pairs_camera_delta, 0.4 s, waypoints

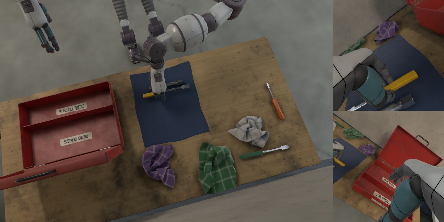R -466 -314 1003, 4 29 96, 31 91 -29, 119, tips 21 -14 152, 30 130 154, 6 130 155. L -41 -95 1266, 4 30 95, -22 -93 30, 15, tips 21 -38 153, 30 -72 155, 5 -73 154. Base. Camera 2020, -4 -29 -96

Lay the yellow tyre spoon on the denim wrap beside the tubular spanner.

R: position x=+0 y=+0 z=+0 | L: position x=+0 y=+4 z=+15 rotation rx=+0.0 ry=+0.0 rz=+0.1 grip=-15 thumb thumb_x=+2 thumb_y=-19 thumb_z=-6 index index_x=-1 index_y=+13 index_z=-5 middle middle_x=+1 middle_y=+6 middle_z=-3 | base forward=+0 left=+0 turn_left=+0.0
